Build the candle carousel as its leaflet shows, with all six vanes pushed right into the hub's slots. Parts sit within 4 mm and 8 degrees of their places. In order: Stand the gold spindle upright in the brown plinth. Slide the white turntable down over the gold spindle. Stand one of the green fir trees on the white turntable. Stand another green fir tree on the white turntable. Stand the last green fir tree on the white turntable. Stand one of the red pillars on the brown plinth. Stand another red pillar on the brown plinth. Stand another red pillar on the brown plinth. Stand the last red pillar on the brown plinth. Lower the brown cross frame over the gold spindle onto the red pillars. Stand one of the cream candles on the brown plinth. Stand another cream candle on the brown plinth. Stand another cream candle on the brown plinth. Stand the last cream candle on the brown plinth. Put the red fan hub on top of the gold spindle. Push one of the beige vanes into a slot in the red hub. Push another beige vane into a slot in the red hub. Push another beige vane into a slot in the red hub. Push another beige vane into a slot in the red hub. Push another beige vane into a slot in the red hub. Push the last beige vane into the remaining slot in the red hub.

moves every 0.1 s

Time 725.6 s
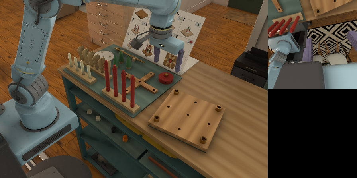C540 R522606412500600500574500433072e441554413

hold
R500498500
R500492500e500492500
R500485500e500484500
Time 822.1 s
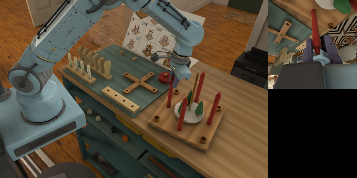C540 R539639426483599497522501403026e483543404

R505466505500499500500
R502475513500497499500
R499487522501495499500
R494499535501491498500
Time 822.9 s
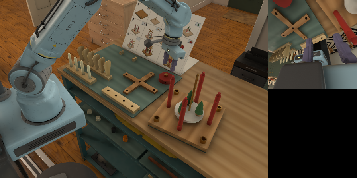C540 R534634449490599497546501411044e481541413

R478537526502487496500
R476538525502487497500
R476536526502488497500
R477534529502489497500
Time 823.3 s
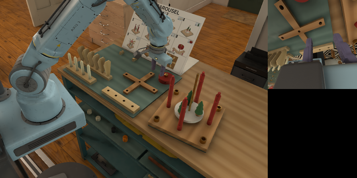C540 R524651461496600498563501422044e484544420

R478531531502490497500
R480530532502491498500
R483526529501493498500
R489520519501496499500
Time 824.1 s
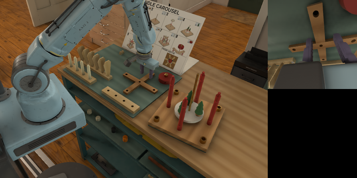C540 R514668477500600501574500432044e487552435

hold
R500509500
R500517500499500500500
R501517499
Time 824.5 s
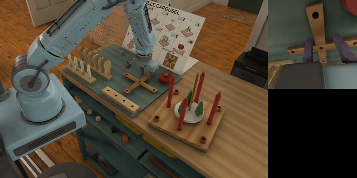C540 R514670477500600500574500432044e488554437

R502512498
R502506498
hold
hold
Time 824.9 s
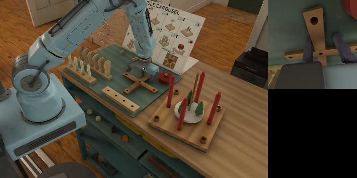C540 R515675477500600500574500432044e490556438

R500500500500499500460
R500500500500499500460
R500500500500500500460
R500500500500500500467
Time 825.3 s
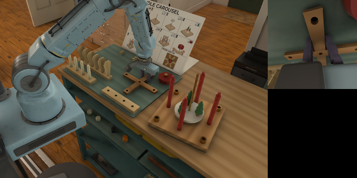C540 R515675477500600500574500433026e490556438

hold
hold
R500499500
R500494500
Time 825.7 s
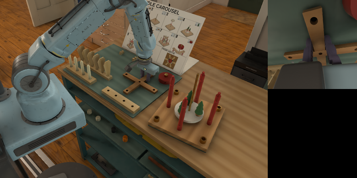C540 R515675477500600500574500433025e490556438

R500489500
R500485499e497492490
R500483499
R500485500
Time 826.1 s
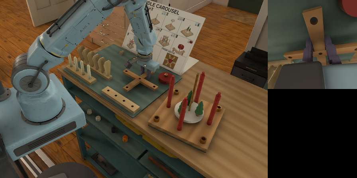C540 R515669476500600500574500433025e488553435

R500490501
R500495501
hold
hold
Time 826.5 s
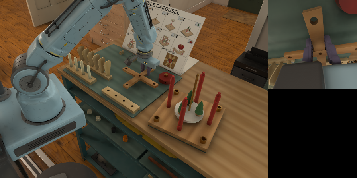C540 R515666477500600500574500433025e487551434

R503493495
R506484489500499500500
R511474482500498500500
R517467477500497500500
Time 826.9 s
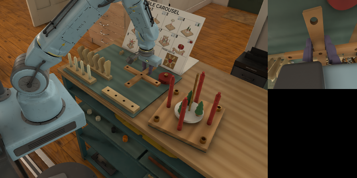C540 R516661473500600500575500434025e485547428

R524464475500497500500
R527465475500497501500
R531465476
R532466476500498500500
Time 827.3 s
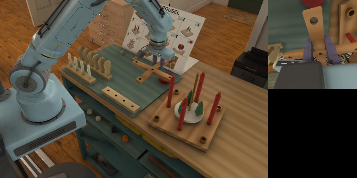C540 R527646463500600500578500437025e482542417

R533467477500497500500
R532467477500497500500
R532467475500497500500
R531467473500497500500
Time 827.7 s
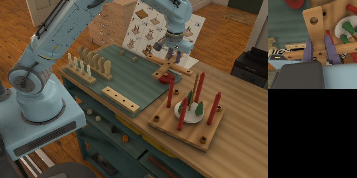C540 R543629451500600500581500441025e482541410

R529467470500497500500
R525470468500497500500
R522473463499497500500e502502482
R519478458499497500500e501502480
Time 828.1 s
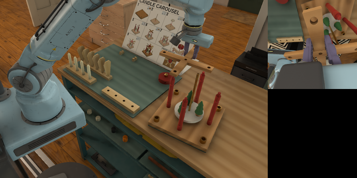C540 R554615436500600500583500445025e482542404

R515486453500498500500
R511494451
R509500453500499500500
R507504459
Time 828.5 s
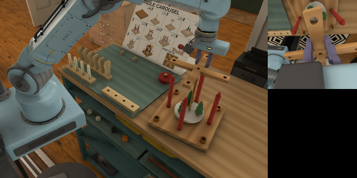C540 R559612415500600500585500447025e482543395

R505504471
R502503483
R501502493
hold
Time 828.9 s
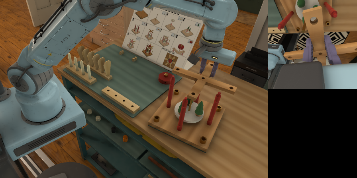C540 R561613406500600500585500447025e483544391

hold
hold
R500501510
R501502521
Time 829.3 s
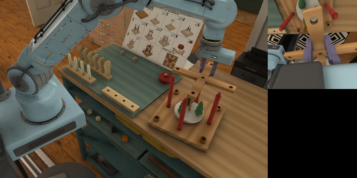C540 R561613407500600500585500447025e483544391

R501503531
R501504534
R501507527
R501508515
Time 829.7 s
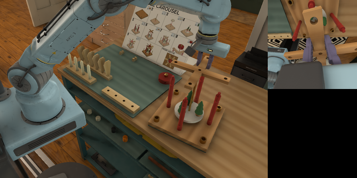C540 R562616421500600500585500447025e485546398

R500508506
R499507502
R500506500
R500505499
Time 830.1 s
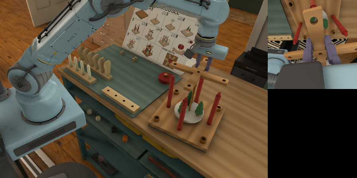C540 R562619422500600500585500447025e486546398

hold
hold
hold
hold
R500506500
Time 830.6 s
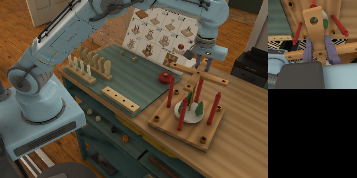C540 R561619422500600500585500447025e487547398

R500512500
R500516500e504506496
R500516500e504506496
R500514500e504504498
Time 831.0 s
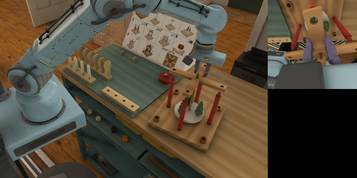C540 R561625422500600500585500447025e488549397

R500510501e503503500
R500507501e501502500
R500505500e501502500
R500506500e501501499
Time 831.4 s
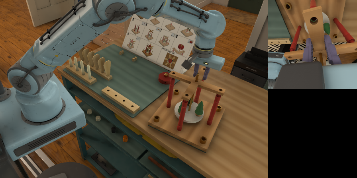C540 R562629422500600500585500447025e489550397

R500507500e502502499
R500508500
R500508500
R500505500
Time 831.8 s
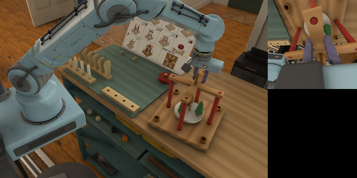C540 R562633422500600500585500447025e491551396

hold
hold
hold
R500501500500501500510
hold
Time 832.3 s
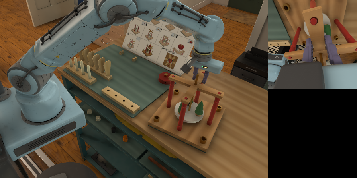C540 R562633422500600500584500446026e491551396

hold
hold
R499494500
R498485501500499500500
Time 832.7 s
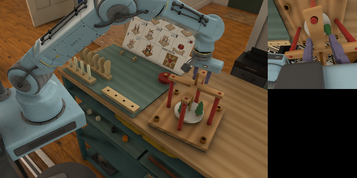C540 R561631422500600500584500446035e490551397

R495480503500499500495
R491483505
R483491509499500500500
R473498515499499501500
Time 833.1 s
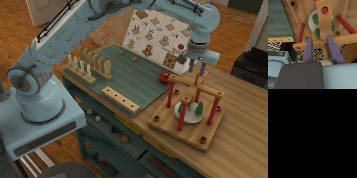C540 R556626425500600499585499447030e486546398

R464502520499499501500
R458505523498499501500
R455507523497499501500
R455508523497499502500e482486510
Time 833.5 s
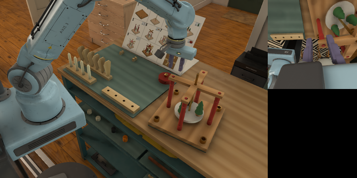C540 R537628436499600496586499448030e477538403

R455509522497498502500
R455510521497498502500
R455510521497498502500
R455511518496498503500
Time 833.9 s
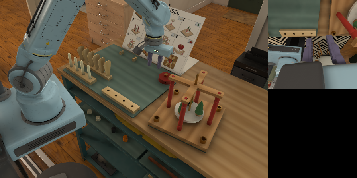C540 R517633445496600491587499451030e470533408

R453511517496498503500
R453510517497498502500
R453508516498499501500
R452507517
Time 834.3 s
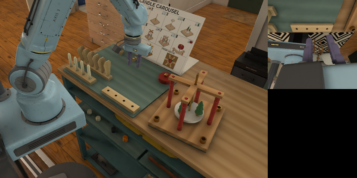C540 R499637451494599487588499453030e464529415

R453507519499500501500
R453508519499499501500e490496513
R454508519
R454508519
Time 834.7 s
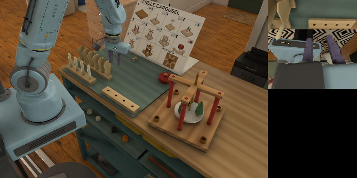C540 R476641461493599486589499454030e458527421

R454508520499500501500
R455509520
R457510519
R459511517
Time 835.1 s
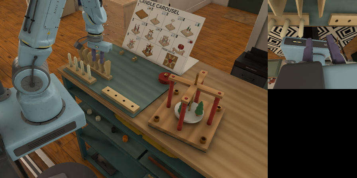C540 R456645470493599485589499454030e454527431

R467511514
R478509509
R488506504
hold
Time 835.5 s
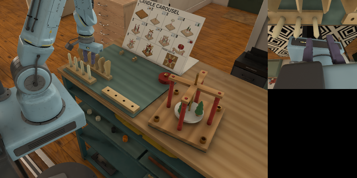C540 R448648473493599485589499454030e453529438

hold
hold
R500508499
R499517498
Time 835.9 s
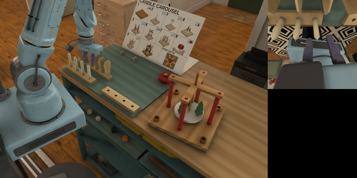C540 R448651473492599485589500454030e454529439

R498523497
R498524496500499500500
R500520496e511512515
R502513497500500500500e509508508
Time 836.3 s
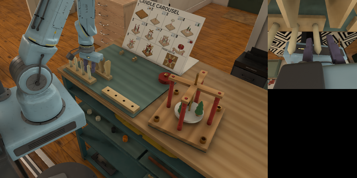C540 R447659472492599485589500455030e459535447

R502506498e504504504
Re500500501
hold
hold
R500500500500500500470
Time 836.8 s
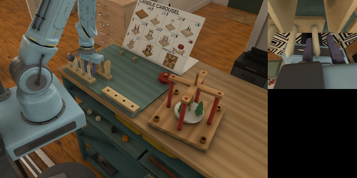C540 R448661471492599485589500454030e460536448

hold
hold
hold
hold
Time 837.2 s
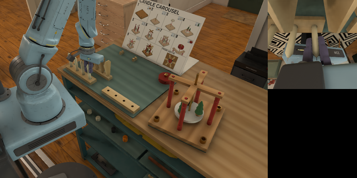C540 R448661471492599485589500454013e460536448

hold
R500499500
R500494500
R500489500
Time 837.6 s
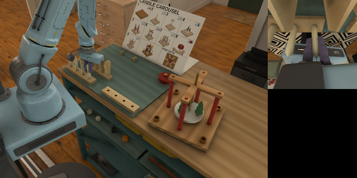C540 R448660471492599485589500454012e459535447

R500485500
R500484500
R500486500
R500490500
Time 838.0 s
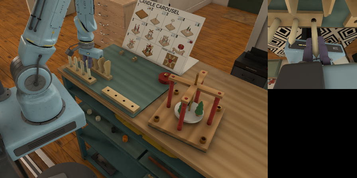C540 R448653471492599485589500454012e456531441

hold
hold
R500500500
hold
R502500499
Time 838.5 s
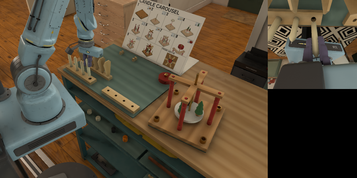C540 R448652471492599485589500454012e456530440

R509499496500499500500
R519498491500498500500
R533497486500496500500
R544496483500493500500
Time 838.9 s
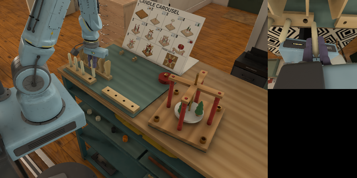C540 R456651467493599485591500457012e458530435

R549495483500492500500
R550495484500491500500
R552495485500491499500
R552496486500491499500
